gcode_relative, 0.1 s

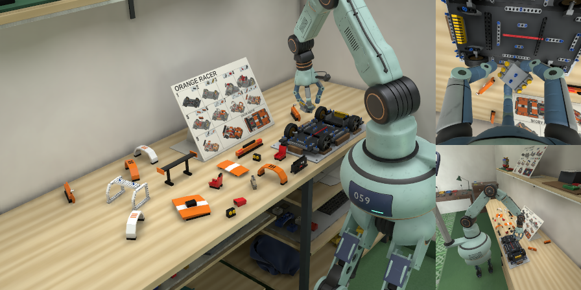R -260 -436 130, -14 10 -99, 89 -42 -17, 47, tips 0 -31 147, 28 16 147, -28 15 147. Base. Camera 1341 630 928, -63 -63 -45, -68 73 -5

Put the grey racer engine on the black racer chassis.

G91 G1 X9.7 Y10.4 Z-0.9 A1.5 B0.5 C-6.6 S32.5
